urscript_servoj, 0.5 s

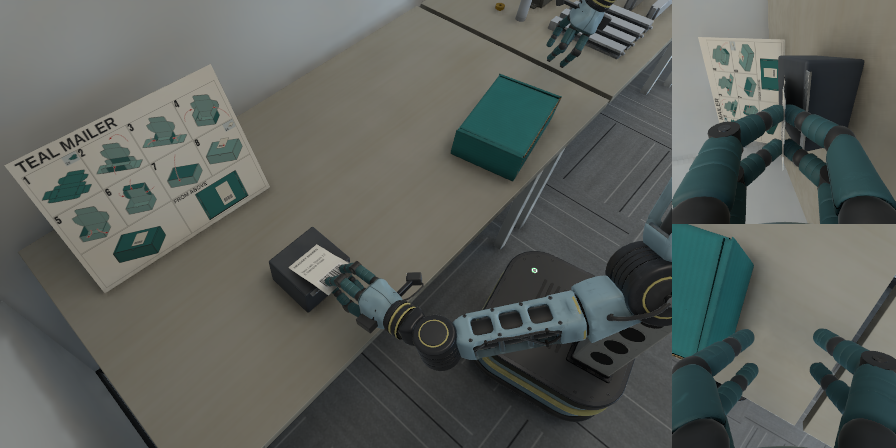R joints -26 46 7 125 48 -76 91, 363 -310 876, 26 17 -95, 33 -94 -7, 52, tips 19 -34 131, 19 34 131, -19 34 131, -19 -34 131. L joints -12 31 28 63 119 -47 -100, 463 542 856, 94 -17 -29, -29 5 -96, 0, tips 19 5 131, 19 -6 131, -19 -7 130, -19 4 130. Torso joints 780. Base. Camera 224 887 1619, 33 -47 -81, -82 -57 -1
servoj([-0.4536, 0.7997, 0.1158, 2.1852, 0.8335, -1.3308, 1.5930]) # right
rq_move(136) # right
set_thumb([0.019, -0.034, 0.131]) # right
set_index([0.019, 0.034, 0.131]) # right
set_middle([-0.019, 0.034, 0.131]) # right
set_ring([-0.019, -0.034, 0.131]) # right
servoj([-0.2090, 0.5447, 0.4963, 1.1073, 2.0760, -0.8152, -1.7457]) # left
rq_move(255) # left
set_thumb([0.019, 0.005, 0.131]) # left
set_index([0.019, -0.006, 0.131]) # left
set_middle([-0.019, -0.007, 0.130]) # left
set_ring([-0.019, 0.004, 0.130]) # left
set_torso([0.780])
set_base([0.000, 0.000, 0.0000])

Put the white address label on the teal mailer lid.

servoj([-0.4510, 0.7998, 0.1140, 2.1834, 0.8332, -1.3309, 1.5931]) # right
rq_move(135) # right
set_index([0.019, 0.035, 0.131]) # right
servoj([-0.5003, 0.6479, 0.5867, 1.4799, 2.0402, -0.7009, -1.4286]) # left
set_thumb([0.019, -0.012, 0.122]) # left
set_index([0.019, 0.017, 0.117]) # left
set_middle([-0.019, 0.014, 0.118]) # left
set_ring([-0.019, -0.016, 0.118]) # left
set_base([0.000, 0.000, -0.0005])
